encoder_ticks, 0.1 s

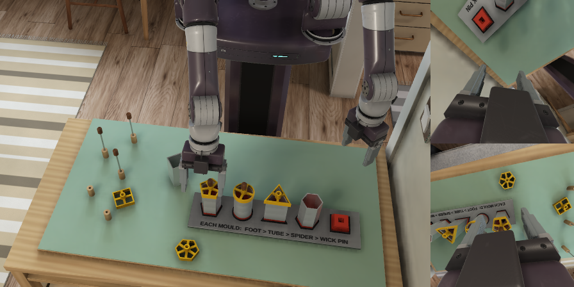R joints -12 44 17 71 -6 34 16, 597 -85 1029, 25 0 -97, 1 -100 1, 80. L joints 16 11 47 82 0 40 -66, 433 295 1043, 0 0 -100, -76 -65 0, 69. Torso joints 820. Base. Camera 1287 50 2018, -64 -10 -76, -15 99 0
1908,2552,2238,2859,1981,2431,2233,80,2230,2178,2580,2980,2051,2500,1299,69,820,0,0,2048

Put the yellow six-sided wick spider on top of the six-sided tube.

1938,2631,2221,2790,2043,2417,2048,80,2230,2177,2580,2981,2050,2500,1299,69,820,0,0,2048
